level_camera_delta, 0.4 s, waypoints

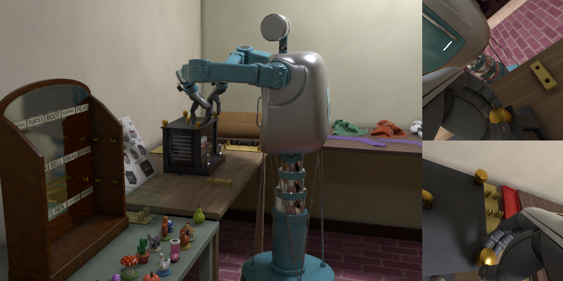R 23 396 2406, 12 98 -17, -57 21 80, 21, tips 11 29 124, 24 65 125, 6 65 125. L -56 396 2136, -21 98 2, -97 -21 8, 21, tips 16 -29 124, 24 -66 125, 6 -64 126. Base. Camera 644, 0 22 98, 100 0 0

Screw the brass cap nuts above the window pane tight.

R499500500500513500499t501499500i500501500m500500500 L499500499499513500499t500501500i500499500m500499500 B500500500
